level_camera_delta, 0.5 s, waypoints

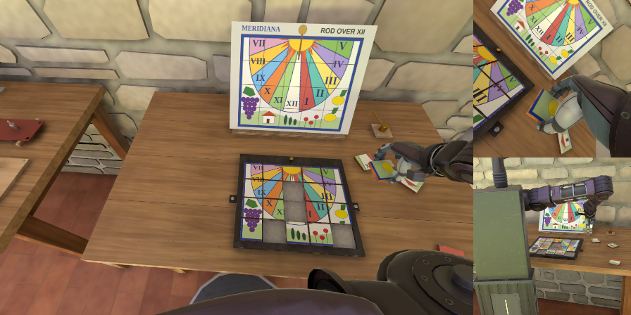R 376 462 281, 1 100 0, -6 0 100, 52, tips 12 6 104, 20 71 106, 6 71 105, -8 36 48, -18 35 43. Base. Camera 1431, 0 83 56, 100 0 0

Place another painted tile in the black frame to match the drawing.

R460490480500456501485t500510500i500496499m500496500r500499500l500499500 B500500500
